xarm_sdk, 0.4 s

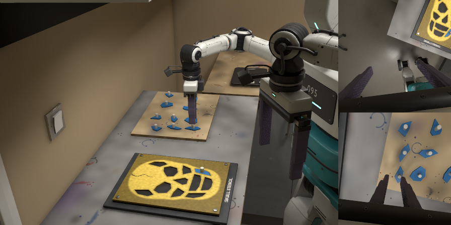R 387 -386 69, 0 1 -100, -38 -93 -1, 34. L 374 234 289, 0 0 -100, 0 -100 0, 128. Base. Camera 754 873 779, -19 -87 -46, -97 24 -6
right.set_servo_cartesian([387.1, -385.5, 68.9, -179.6, 0.0, -22.3])
right.set_gripper_position(223)
left.set_servo_cartesian([373.6, 233.6, 289.5, 179.9, 0.0, 0.1])
left.set_gripper_position(850)
base.move(0.0, 0.0, 0.0)

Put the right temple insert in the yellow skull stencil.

right.set_servo_cartesian([384.1, -402.0, 52.2, -180.0, -0.3, -20.3])
left.set_servo_cartesian([373.8, 233.8, 289.3, 179.9, 0.0, 0.1])
base.move(-0.1, 0.1, 0.0)
